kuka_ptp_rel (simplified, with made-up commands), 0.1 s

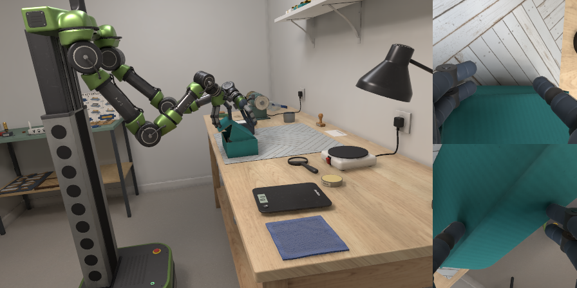R joints -18 23 107 19 -84 159, 610 -7 1023, 14 9 -99, -71 -69 -16, 84, tips 0 -51 146, 12 50 147, -12 50 147. L joints -3 37 69 62 -77 88, 766 46 988, 41 -38 -83, -3 -92 40, 59, tips 0 39 146, 12 -37 147, -12 -38 147. Torso joints 629. Base. Camera 441 -1438 1323, 8 96 -28, 99 -11 -10

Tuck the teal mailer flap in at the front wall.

R: PTP_REL {A1 -0.29, A2 -1.34, A3 0.98, A4 -0.43, A5 2.32, A6 -1.01}
R: GRIP(83.9)
L: PTP_REL {A1 -0.74, A2 2.96, A3 -7.18, A4 -0.34, A5 -0.56, A6 -4.45}
L: GRIP(58.6)
